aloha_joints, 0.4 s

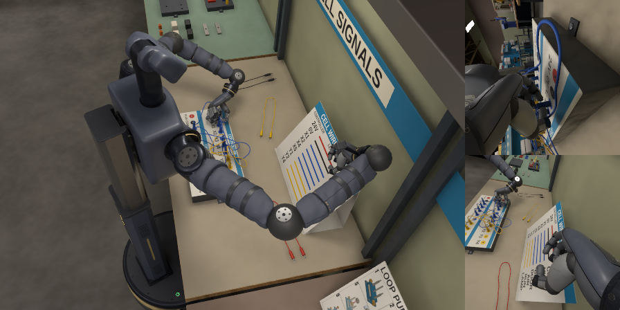R joints 114 75 -103 80 -46 91 145, 456 -402 336, -35 22 -91, 60 80 -4, 12, tips 18 27 107, 17 66 108, 6 43 75, -10 41 66, -21 39 59. L joints 71 43 -102 85 -45 93 -4, 364 146 63, -29 -74 -60, 94 -33 -4, 5, tips 17 -32 106, 18 -61 107, 7 -43 70, -10 -42 61, -22 -40 55. Torso joints 750. Base. Camera -223 -896 1385, 33 52 -79, 85 -52 1
[1.244, 0.750, -1.777, 1.487, -0.780, 1.615, -0.065, 0.05, 0.017, -0.032, 0.106, 0.018, -0.061, 0.107, 0.007, -0.043, 0.070, -0.010, -0.042, 0.061, -0.022, -0.040, 0.055, 1.990, 1.308, -1.794, 1.388, -0.799, 1.589, 2.526, 0.13, 0.018, 0.027, 0.107, 0.017, 0.066, 0.108, 0.006, 0.043, 0.075, -0.010, 0.041, 0.066, -0.021, 0.039, 0.059, 0.750, 0.000, 0.000, 0.000]

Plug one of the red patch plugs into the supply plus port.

[1.352, 0.860, -1.724, 1.587, -0.720, 1.710, 0.020, 0.14, 0.017, -0.027, 0.107, 0.017, -0.067, 0.108, 0.007, -0.043, 0.074, -0.010, -0.041, 0.064, -0.021, -0.040, 0.058, 1.968, 1.277, -1.796, 1.489, -0.951, 1.731, 2.268, 0.12, 0.018, 0.027, 0.107, 0.017, 0.066, 0.108, 0.006, 0.043, 0.074, -0.010, 0.041, 0.066, -0.021, 0.040, 0.059, 0.750, 0.000, 0.000, 0.000]
